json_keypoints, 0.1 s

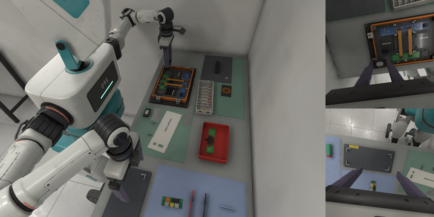R 343 -262 907, 0 0 -100, -3 100 0, 128. L 275 423 864, 0 1 -100, 3 -100 -1, 49. Base. Camera 545 -468 1519, -23 62 -75, 96 28 -6
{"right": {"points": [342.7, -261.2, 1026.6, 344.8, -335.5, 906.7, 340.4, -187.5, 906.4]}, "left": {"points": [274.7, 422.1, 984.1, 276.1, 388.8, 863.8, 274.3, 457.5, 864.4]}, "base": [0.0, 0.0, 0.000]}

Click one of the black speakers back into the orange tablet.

{"right": {"points": [342.7, -261.2, 1026.6, 344.8, -335.4, 906.7, 340.4, -187.5, 906.5]}, "left": {"points": [277.4, 389.8, 968.2, 278.5, 360.2, 848.3, 276.9, 418.9, 848.1]}, "base": [-0.1, 0.0, 0.000]}
